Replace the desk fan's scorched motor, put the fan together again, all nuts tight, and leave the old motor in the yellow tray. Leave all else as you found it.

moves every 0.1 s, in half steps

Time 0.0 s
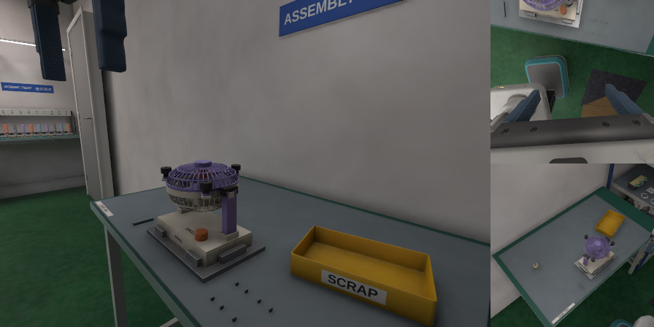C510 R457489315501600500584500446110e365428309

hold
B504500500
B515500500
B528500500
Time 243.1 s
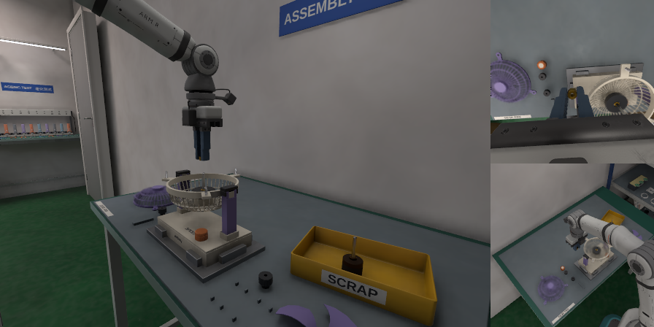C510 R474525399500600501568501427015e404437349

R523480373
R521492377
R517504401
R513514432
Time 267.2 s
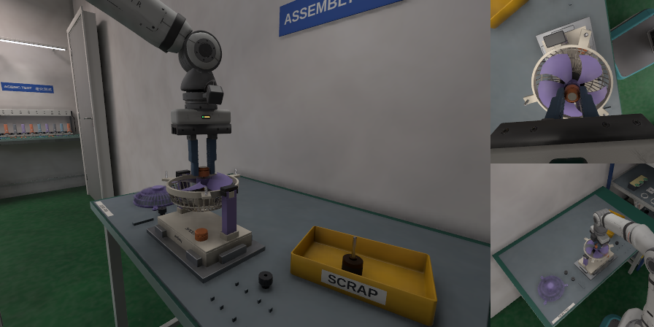C510 R478529374500600500408501460024e401434338

R500500500498624499500
R500500500500624500500
R500500500500622500500
R500500500498622499500
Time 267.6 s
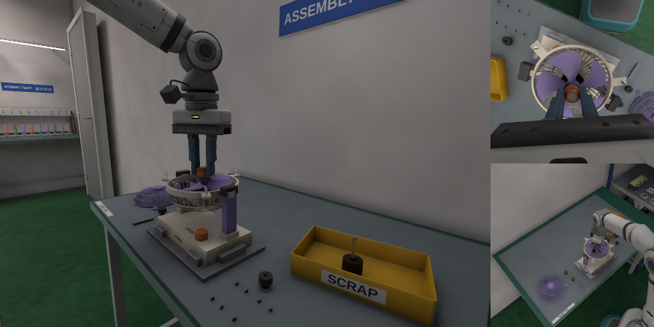C510 R478529374500600500411500546024e402434338

R500500500500608500510
R500500500500524500508
R500500500500434500500
R500500500500386500500
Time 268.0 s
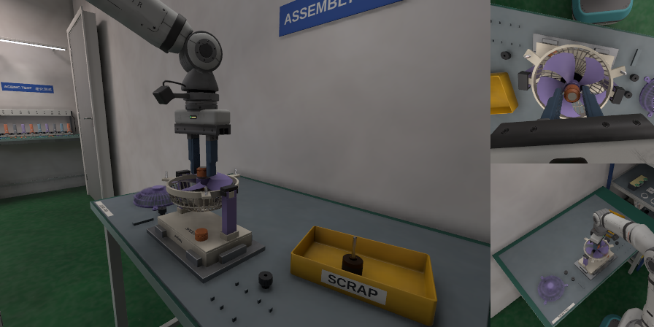C510 R478529374500600500411500545032e402434338

R498500499500376500500
R498500499500376500500
R500500500500376500500
R500500500500376500500
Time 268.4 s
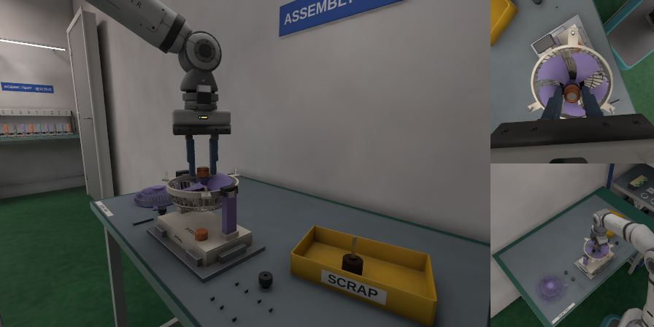C510 R478529374501600500409501458032e401434338

R500498500499374502500
R500498500499374502500
R500500500502376501500
R500500500502376501500
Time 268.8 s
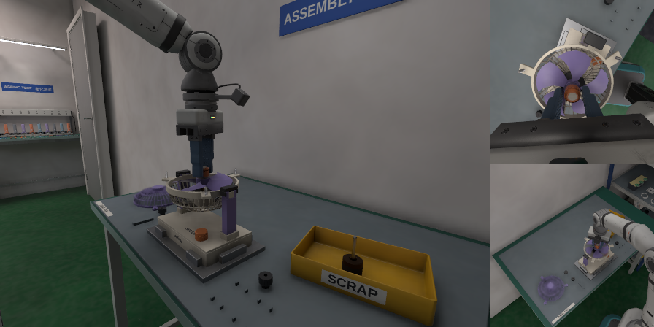C510 R478529374500600501477501403032e401434338

R500500500500376500500
R500500500500376500500
R500500500499376502500
R500498500499376502500
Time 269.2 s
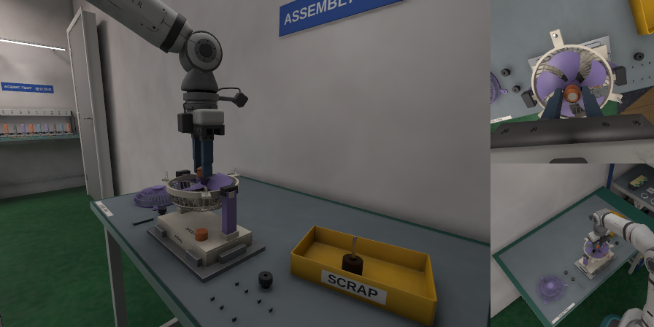C510 R478529374500600500562500421032e402434338

R500500500500376500500
R500500500502376501500
R498500499500376500500
R500500500500376500500
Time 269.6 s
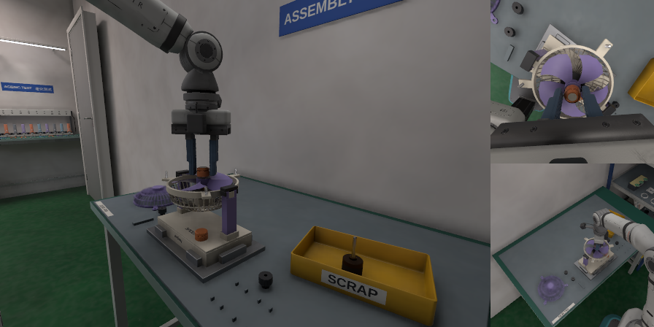C510 R478529374500600500600500499032e402434338

R500500500500376500500
R501500498500376500500
R500500500500376500500
R500498500499376502500
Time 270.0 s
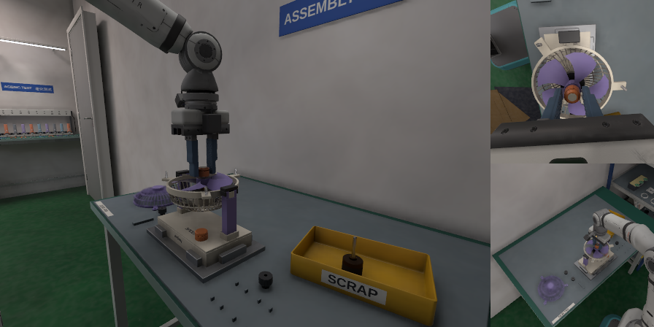C510 R478529374500600500563500578032e402434338

R500498500499392502484
R500500500502474501500
R500500500501566498500
R500500500501614498500
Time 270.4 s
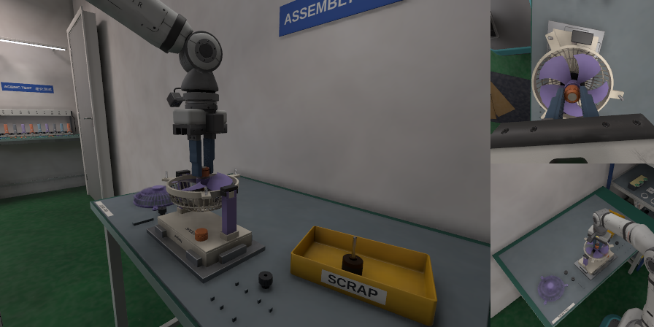C510 R478529374500600500564500577025e402434338

R500500500500624500500
R500500500500626500500
R500500500498626499500
R500500500498624499500
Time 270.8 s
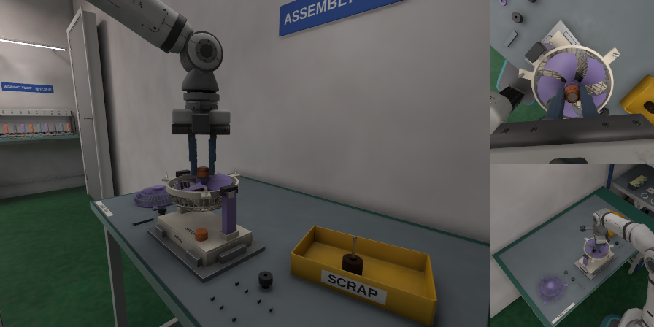C510 R478529374500600500600500498025e402434338

R500500500498624499500
R500500500500624500500
R498500499500624500500
R498500499498624499500
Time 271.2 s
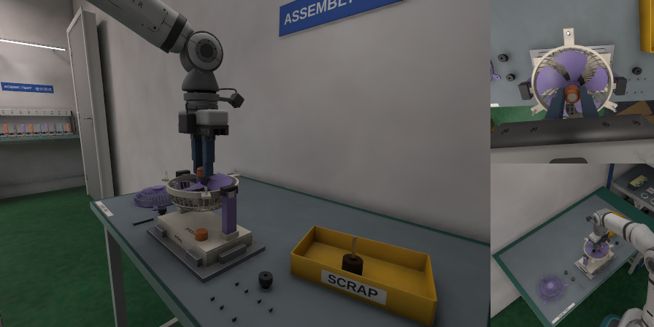C510 R478529374500600501561501421025e402434338

R498500499498624499500
R498500499498624499500
R498500499498624499500
R498500499498624499500
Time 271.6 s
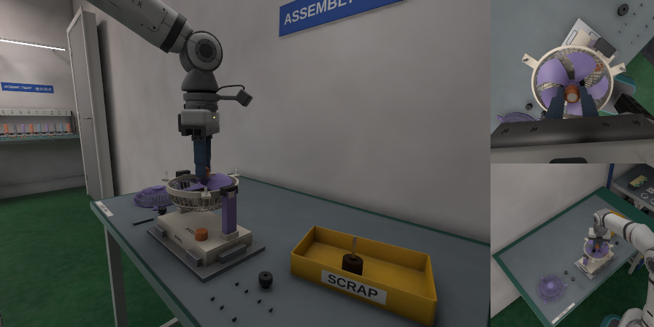C510 R478529374500600501476501403025e402434338

R497500501498626499500
R497500501498626499500
R499500502498624499500
R499500502498624499500
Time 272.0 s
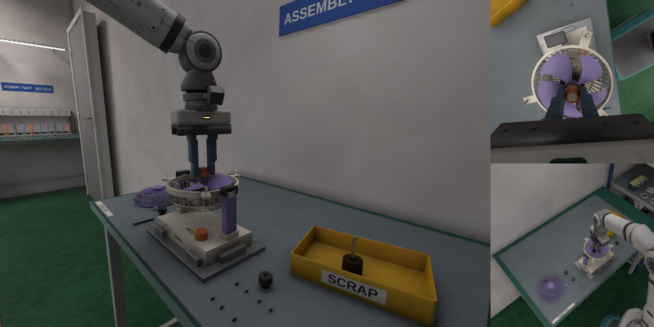C510 R478529374501600500409501459025e401434338

R499500502500624500500
R499500502500624500500
R499500502500624500500
R499500502500624500500
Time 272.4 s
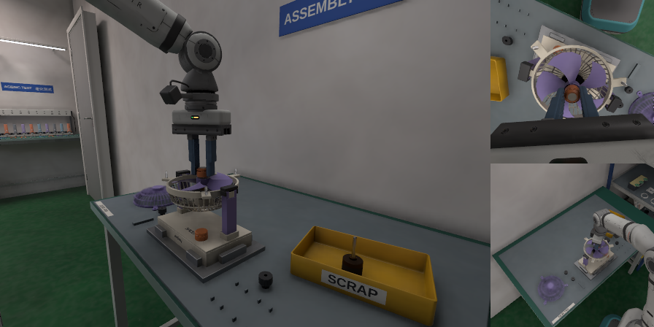C510 R478529374500600500411500545025e401434338

R499500502500616500500
R499500502500576500500
hold
hold
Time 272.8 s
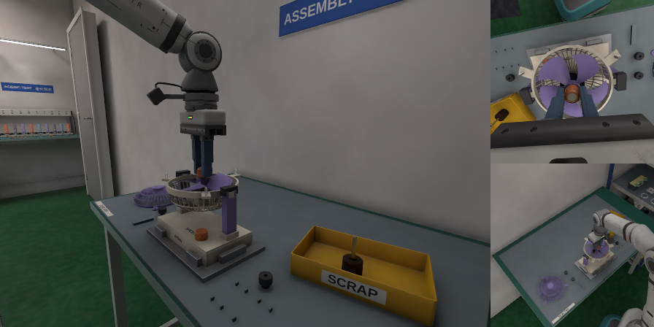C510 R478529374500600500439500580025e401434338

hold
R500500500500450500510
R500500500500400500507
R500500500500376500500
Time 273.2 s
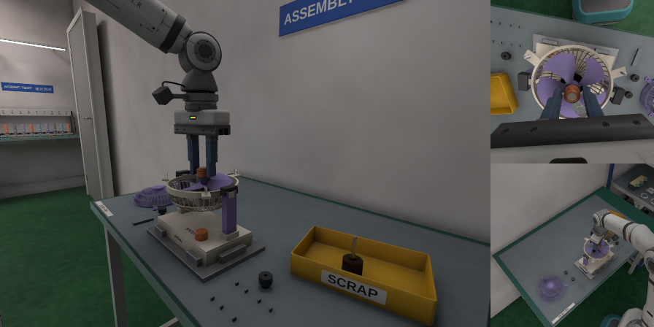C510 R478529374501600500411501545032e401434338

R500500500499376502500
R500500500499376502500
R500500500502376501500
R500500500502376501500
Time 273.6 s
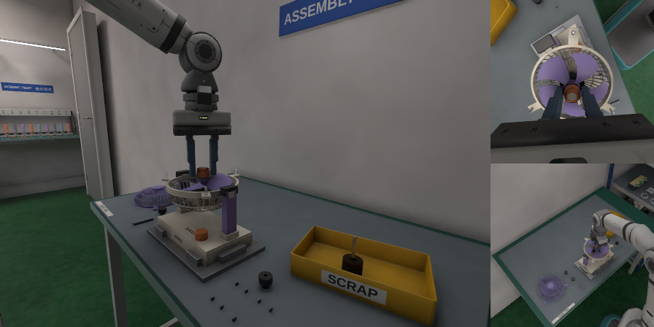C510 R478529374500600500409501458032e402434338

R500498500500376500500
R500500500500374500500
R500500500499374502500
R500500500499376502500
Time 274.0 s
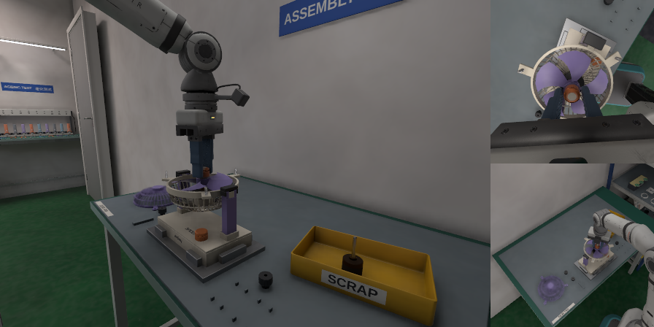C510 R478529374500600500477500403032e402434338

R499500502500376500500
R498500499502376501500
R501498498501376503500
R502500501499376502500
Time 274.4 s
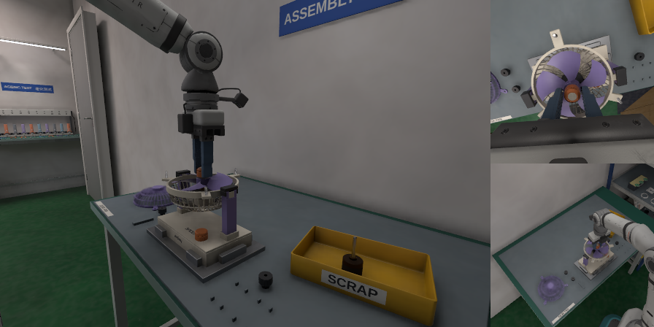C510 R478529374499600500562501421032e402434338

R500500500500376500500
R498500499500376500500
R500498500502376501500
R500500500502376501500
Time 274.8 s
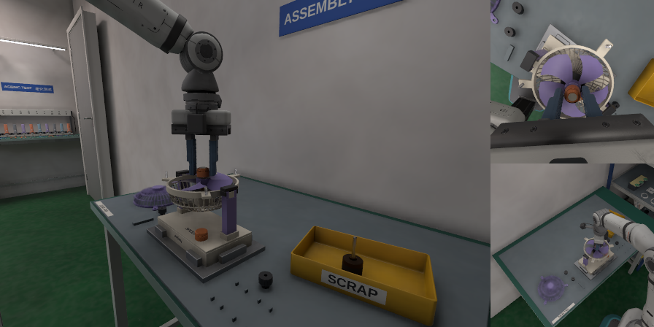C510 R478529374499600500600501499032e402434338

R500500500500376500500
R500500500500376500500
R500500500500376500500
R501500498500376500500
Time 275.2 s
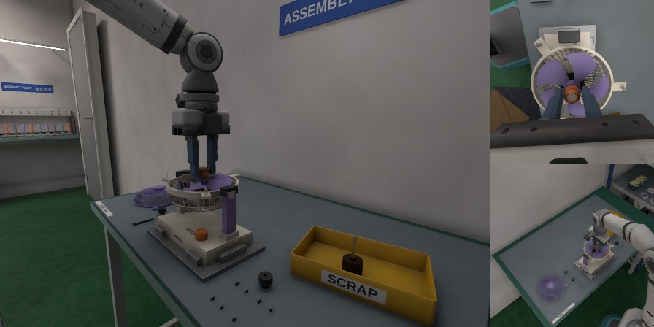C510 R478529374500600500563500578032e402434338

R500498500500392500485
R500500500500474500500
R500500500500566500500
R500500500500616500500
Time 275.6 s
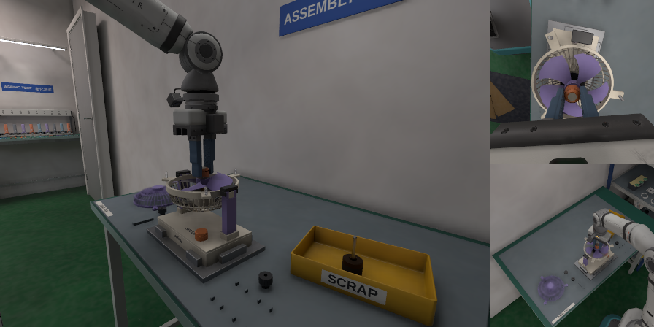C510 R478529374500600500564500577025e402434338

R500500500500624500500
R500500500500624500500
R500500500500624500490
R500500500498624499500
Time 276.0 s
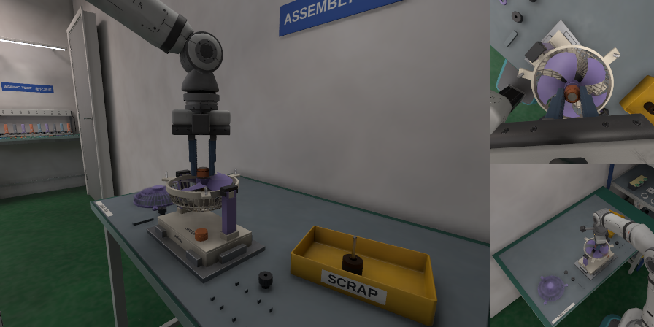C510 R478529374500600500600500499024e402434338

R500500500498624499500
R500500500498626499500
R500500500498626499500
R500500500498624499500
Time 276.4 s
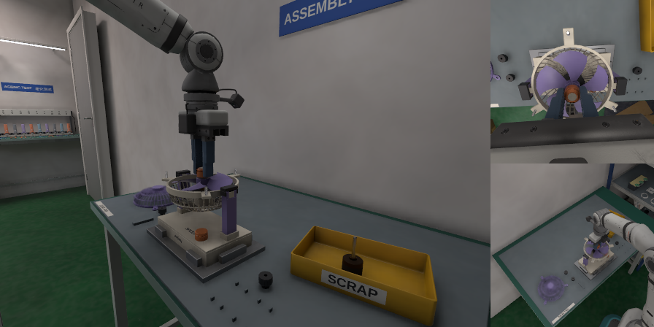C510 R478529374499600500561501420024e402434338

R500500500498624499500
R498500499498624499500
R498500499498624499500
R500500500498624499500
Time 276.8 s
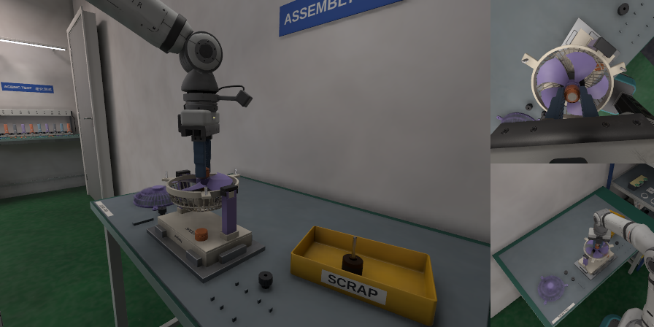C510 R478529374500600501476501403024e402434338

R500500500498624499500
R500500500498624499500
R500500500497624501500
R500500500497624501500
